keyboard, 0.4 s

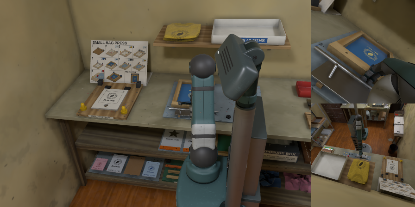R 137 979 1293, -13 99 11, 24 -8 97, 65, tips 15 7 124, 22 87 126, 4 86 126. Base. Camera 1004, -4 57 82, 100 7 0

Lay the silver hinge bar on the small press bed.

> x10 thumb 0 8 1 index 0 -1 -1 middle 0 -3 -1
